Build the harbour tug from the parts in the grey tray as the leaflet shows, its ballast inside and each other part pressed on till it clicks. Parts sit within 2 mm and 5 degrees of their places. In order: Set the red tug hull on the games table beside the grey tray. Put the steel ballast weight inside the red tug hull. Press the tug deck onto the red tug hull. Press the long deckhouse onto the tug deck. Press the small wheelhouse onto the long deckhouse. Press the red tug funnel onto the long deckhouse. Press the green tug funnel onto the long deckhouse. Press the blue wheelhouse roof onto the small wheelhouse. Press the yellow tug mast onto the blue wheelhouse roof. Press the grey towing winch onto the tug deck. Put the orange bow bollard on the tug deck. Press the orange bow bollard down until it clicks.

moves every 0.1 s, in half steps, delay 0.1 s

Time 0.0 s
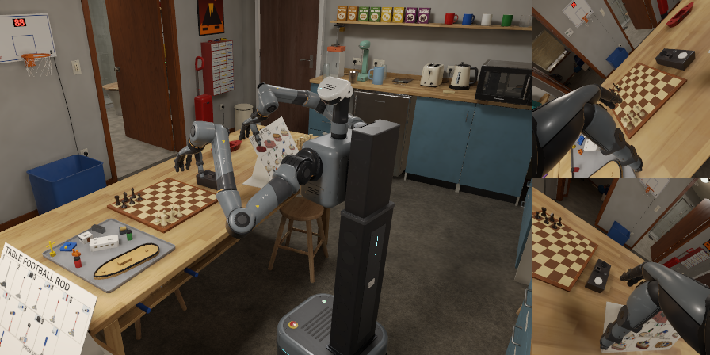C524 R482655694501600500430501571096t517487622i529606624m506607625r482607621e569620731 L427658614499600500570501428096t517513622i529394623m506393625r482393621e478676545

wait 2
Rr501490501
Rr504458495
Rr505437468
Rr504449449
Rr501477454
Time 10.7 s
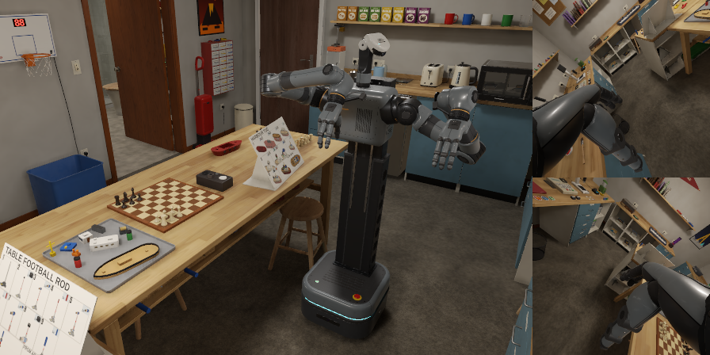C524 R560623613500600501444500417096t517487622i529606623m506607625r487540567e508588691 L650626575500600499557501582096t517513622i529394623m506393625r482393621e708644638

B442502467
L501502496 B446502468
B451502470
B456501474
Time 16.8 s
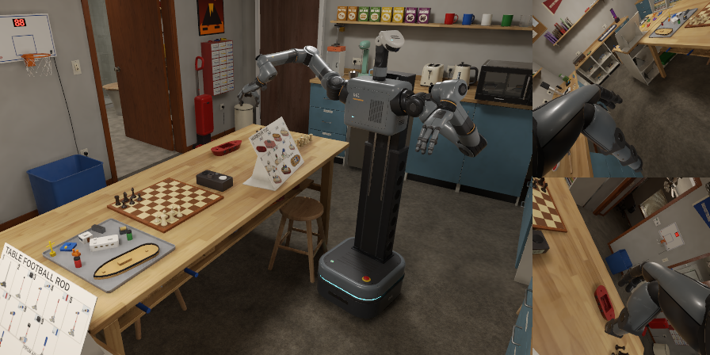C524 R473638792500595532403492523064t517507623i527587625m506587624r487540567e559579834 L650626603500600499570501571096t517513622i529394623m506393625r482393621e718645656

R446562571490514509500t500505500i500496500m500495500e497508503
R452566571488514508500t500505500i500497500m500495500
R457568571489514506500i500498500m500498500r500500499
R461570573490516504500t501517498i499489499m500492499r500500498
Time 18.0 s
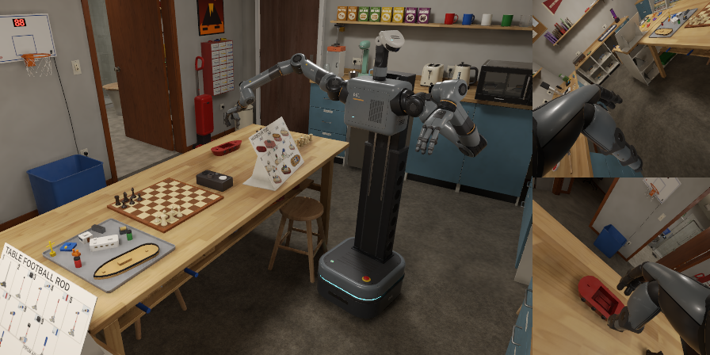C524 R446685838500600507417497556050t517514624i527580625m506580624r487540567e542591828 L650626603500600499570501571096t517513622i529394623m506393625r482393621e718645656

R470570559490512503500
R475566546493510502500t500504500i500497500m500497500
R484562530495506502500t500507500i500495500m500495500
R492558514
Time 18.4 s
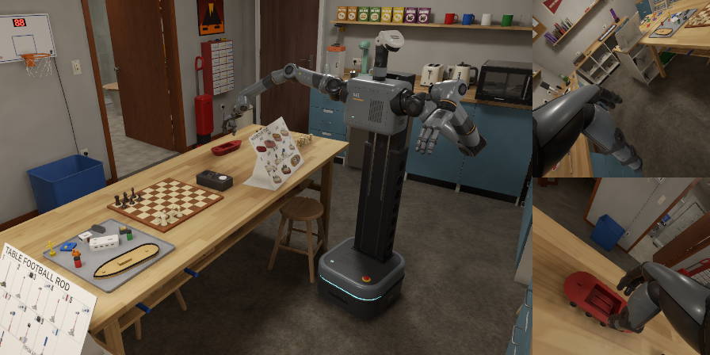C524 R441699848501600501422500562044t517517624i526577625m506577624r487540567e534603824 L650626603500600499570501571096t517513622i529394623m506393625r482393621e718645656

R499546504t500505500i500495500m500495500
R500534500i500498500m500498500r500500499
R500518500t501518496i499491498m500492498r500500498
Rt500504499i500498500m500498500r500500499
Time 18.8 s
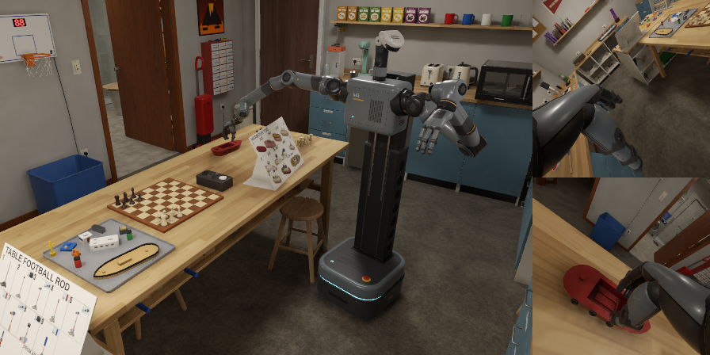C524 R441707849500600500422500562030t517525623i526572624m506572624r487540566e532609822 L650626603500600499570501571096t517513622i529394623m506393625r482393621e718645656

Rt501515496i499491499m500492498r500500498
Rt500491502i500502501m500502501r500500501
hold
hold
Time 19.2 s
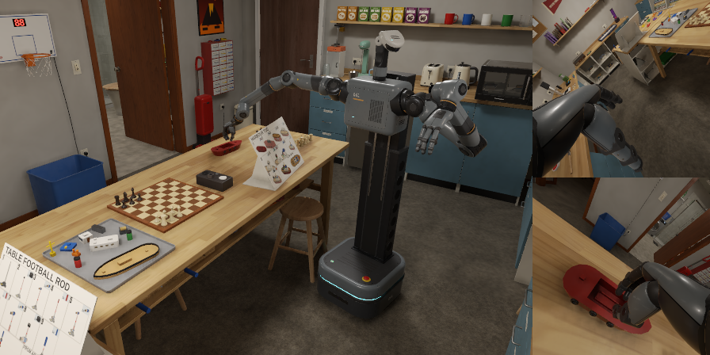C524 R441707849500600500422499562027t517526623i526569624m506570624r487540566e532609822 L650626603500600499570501571096t517513622i529394623m506393625r482393621e718645656

Ri500502500
hold
R501502498
R504512495
R509520493498500499500
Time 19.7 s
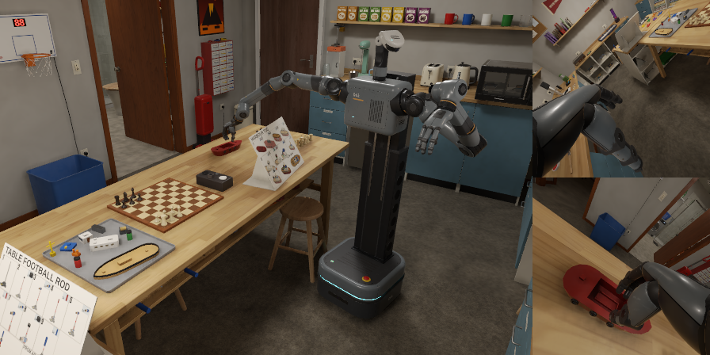C524 R441707849500600501422499562033t517522624i526571625m506571624r487540567e532609822 L650626603500600499570501571096t517513622i529394623m506393625r482393621e718645656

R510522491
R509520493
R506512496
hold
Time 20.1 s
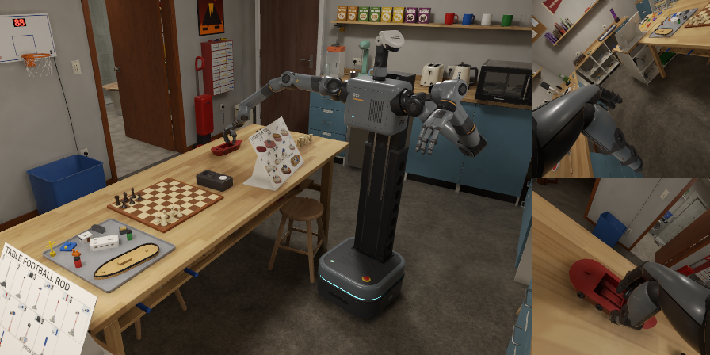C524 R443712847500600500422500563033t517522624i526571625m506571624r487540567e532610822 L650626603500600499570501571096t517513622i529394623m506393625r482393621e718645656

hold
hold
hold
R499512502
R499524502
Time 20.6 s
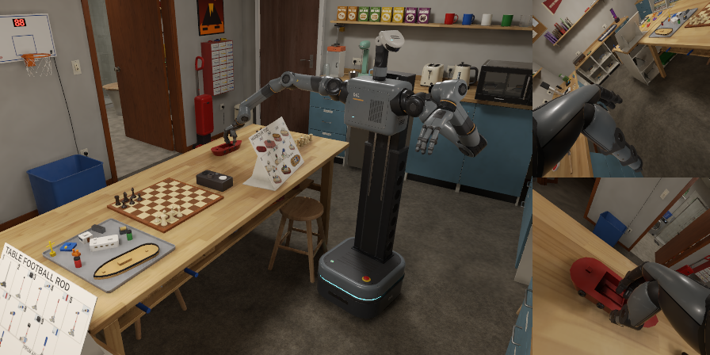C524 R443713847500600500422500563033t517522624i526571625m506571624r487540567e532611821 L650626603500600499570501571096t517513622i529394623m506393625r482393621e718645656

R502528501
R502524501
R500520500
R500514500t500505500i500498500m500498500
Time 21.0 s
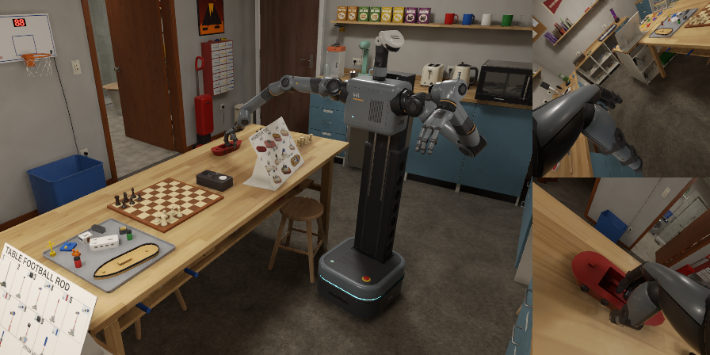C524 R443718847500600500422500563033t517522624i526571625m506571624r487540567e531616821 L650626603500600499570501571096t517513622i529394623m506393625r482393621e718645656

R500514500t500507500i500496500m500495500
R500512500i500496500
R500508500t500505500i500495500m500495500
Rt500505500i500496500m500495500
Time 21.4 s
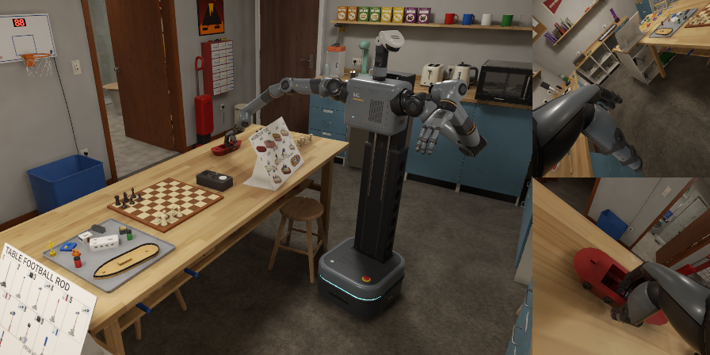C524 R443721847500600500422500562021t517529624i525567625m506566624r487540567e531618820 L650626603500600499570501571096t517513622i529394623m506393625r482393621e718645656

Rt500505500i500495500m500495500
Rt500505500i500495500m500495500
R500500500501500498500t500505500i500495500m500495500
Rt500501500i500495500m500495500
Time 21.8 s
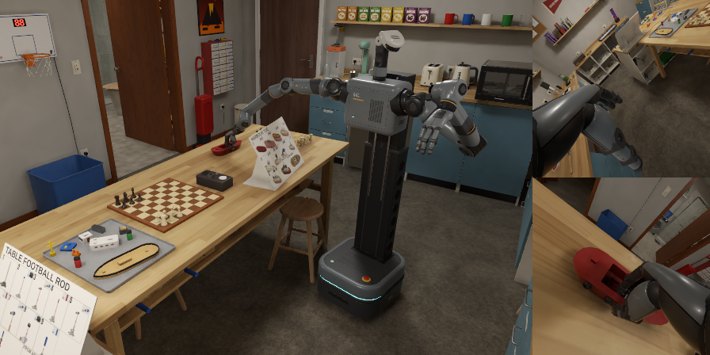C524 R443721847500600500422500562011t517533624i525561625m506561625r487540567e531618820 L650626603500600499570501571096t517513622i529394623m506393625r482393621e718645656

Rt500502499i500499500m500499500
Rt501514495i500495498m500495497r500500499
Rt503527490i499490496m500490495r500500497
Rt504533485i499485494m500485492
Rr500500497
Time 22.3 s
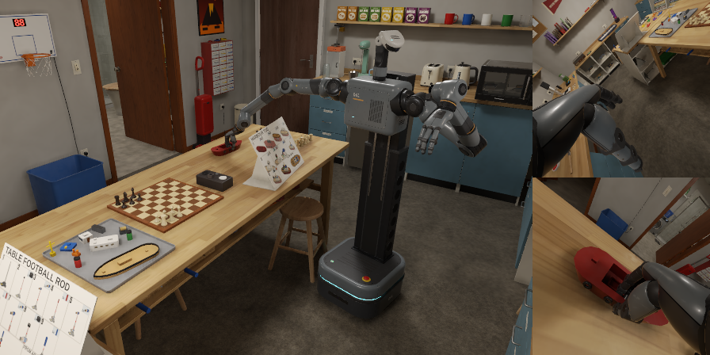C524 R443721847501600500422501562007t517536623i525559624m506559624r487540564e531618820 L650626603500600499570501571096t517513622i529394623m506393625r482393621e718645656

Ri499485494r500500497
Rr500500497
Rr500500497
hold
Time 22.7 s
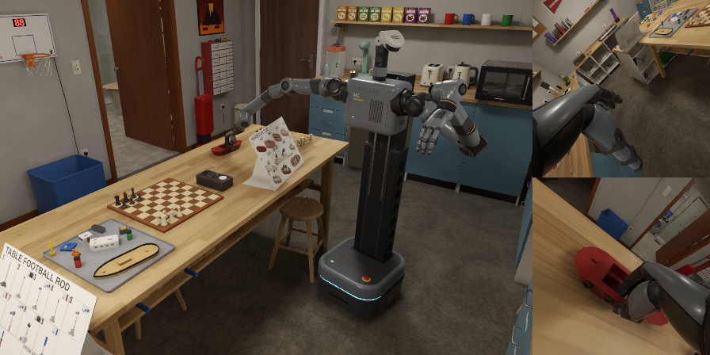C524 R443721847501600500422500562007t517536623i525559624m506559624r487540560e531618820 L650626603500600499570501571096t517513622i529394623m506393625r482393621e718645656

Ri499484494r500501497
R500498500
R500492500
R500486500r500501499
R500478500e500476500
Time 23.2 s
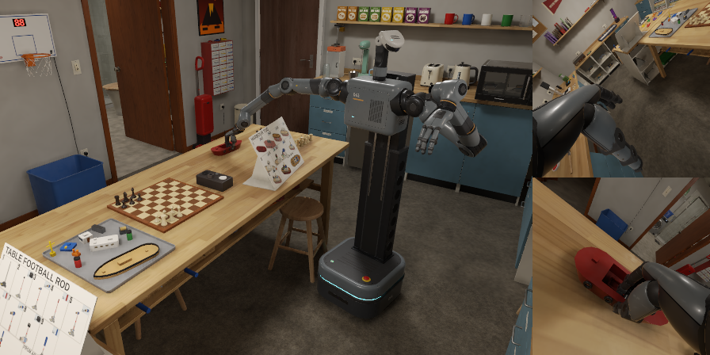C524 R443720847501600500422500562007t517536623i525560625m506559624r487541558e531617820 L650626603500600499570501571096t517513622i529394623m506393625r482393621e718645656

R500470500e500470500
R500458500
R502446501
R500436500
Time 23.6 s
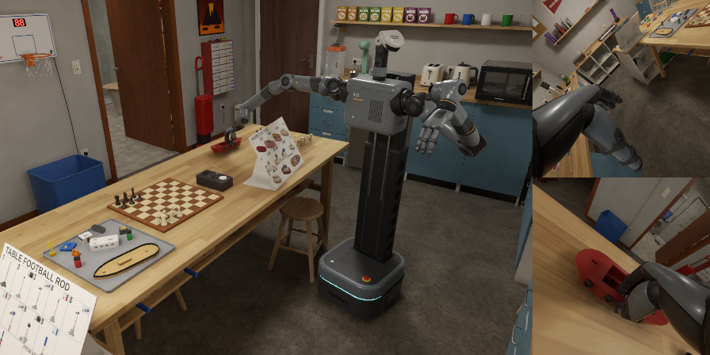C524 R443713847501600500422500563007t517537623i525560625m506560625r487542557e532609821 L650626603500600499570501571096t517513622i529394623m506393625r482393621e718644656

R500430500
R501430498
R500432500
R500438500
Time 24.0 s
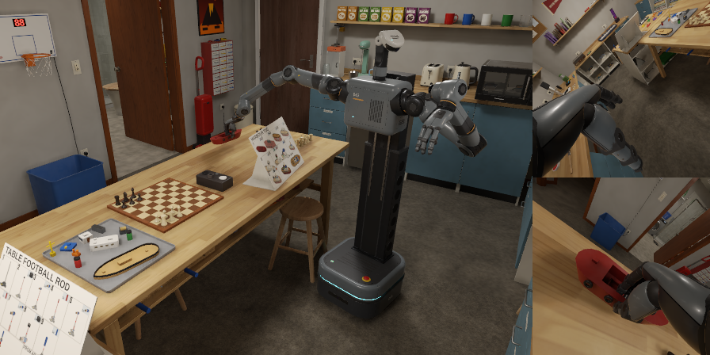C524 R443698847500600500422500562007t517537623i525560625m506560625r487542557e536599825 L650626603500600499570501571096t517513622i529394623m506393625r482393621e718644656

R502446501
R500460500
R500472500500500500500
R501484498
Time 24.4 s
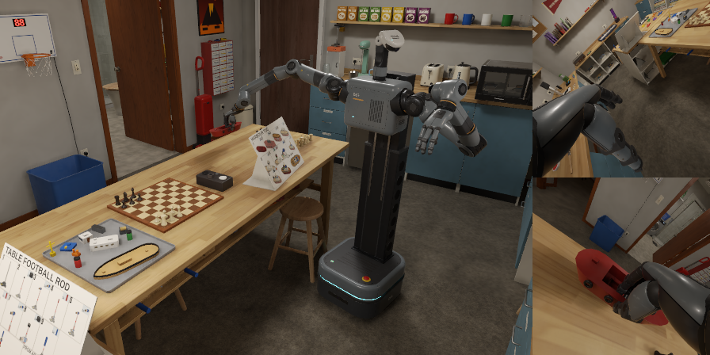C524 R443688848501600500422500562007t517537623i525560625m506560625r487542557e539595827 L650626603500600499570501571096t517513622i529394623m506393625r482393621e718644656

hold
Rt505529487i499483493m500484492r500501499
hold
hold
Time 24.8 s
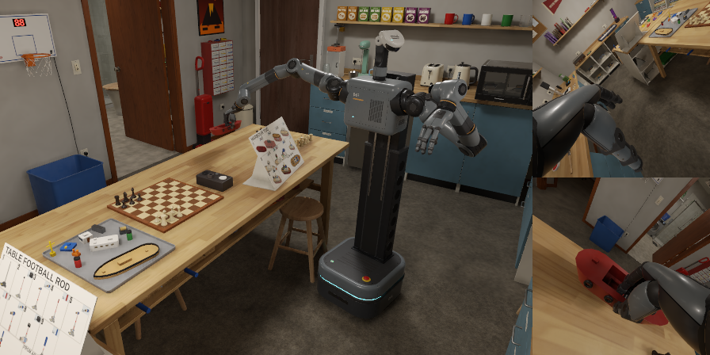C524 R443686847501600500422501562007t517537623i525560625m506560625r486542557e540594827 L650626603500600499570501571096t517513622i529394623m506393625r482393621e718644656

B501500500
B504500501
B509500501
B514500501
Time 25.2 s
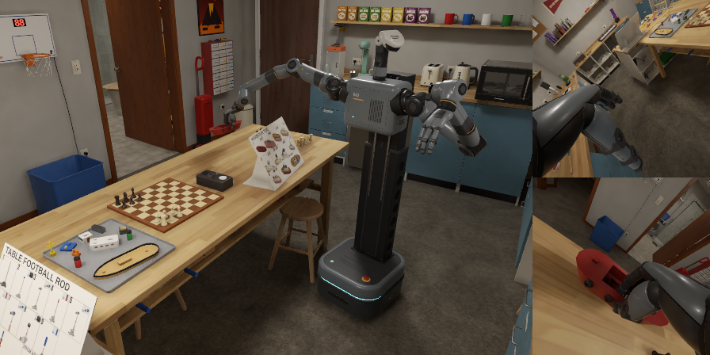C524 R443686847500600500422501562007t517537623i525560625m506559625r486543556e538594825 L650626603500600499570501571096t517513622i529394623m506393625r482393621e717644654

B519500501
B523500502
R498500499 B528500503
B532500503
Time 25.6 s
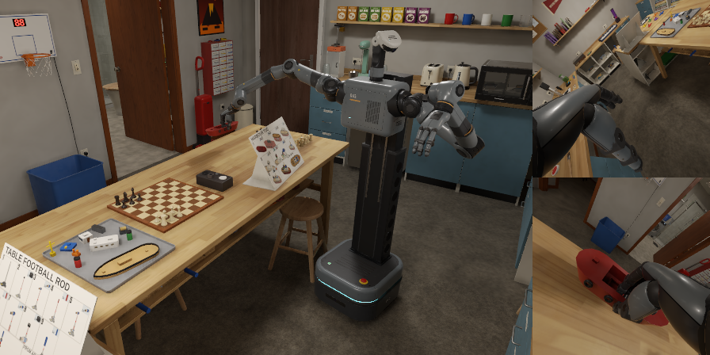C524 R436686839501600500422501562007t517537623i525560625m506559625r486543556e531594818 L644626596500600499570501572096t517513622i529394623m506393625r482393621e710645648

B537500503
B541500504
B545500504
B549500504
